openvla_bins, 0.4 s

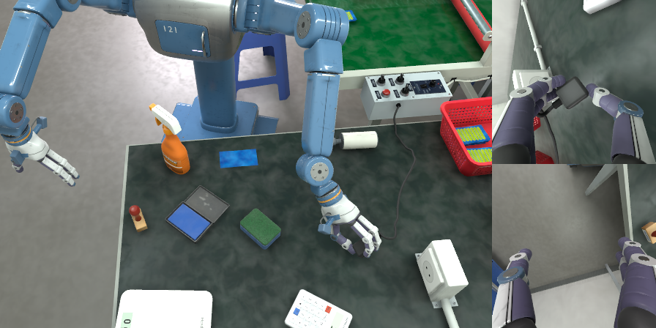R -507 23 1067, 0 57 82, 98 17 -12, 126, tips 0 -75 146, 12 74 147, -12 74 147. L 278 205 1021, 52 82 23, -60 16 78, 35, tips 0 26 144, 12 -21 146, -12 -32 147. Camera 1776, 0 -58 -82

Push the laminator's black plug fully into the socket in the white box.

128 128 128 128 128 128 255 128 128 128 128 128 128 128 128 128 155 142 121 147 177 109 42 128 128 128 128 128 128 128 128 128
